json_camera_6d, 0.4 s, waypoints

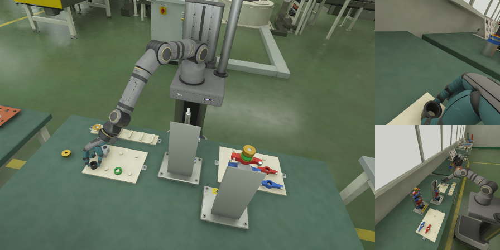R -379 157 819, -5 97 24, -99 -2 -15, 13, tips 13 21 104, 13 55 105, 6 38 53. Base. Camera 721, 10 -74 -66
{"arm": {"position": [-0.379, 0.157, 0.819], "rotation": [0.142, 0.247, -0.959, -0.988, -0.017, -0.151], "gripper": 0.013, "thumb": [0.013, 0.021, 0.104], "index": [0.013, 0.055, 0.105], "middle": [0.006, 0.038, 0.053]}, "base": [0.000, 0.000, 0.000]}

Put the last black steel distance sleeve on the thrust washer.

{"arm": {"position": [-0.268, 0.069, 0.751], "rotation": [0.122, 0.245, -0.962, -0.991, -0.032, -0.134], "gripper": 0.000, "thumb": [0.014, 0.035, 0.100], "index": [0.015, 0.042, 0.101], "middle": [0.006, 0.038, 0.053]}, "base": [0.000, 0.000, 0.000]}
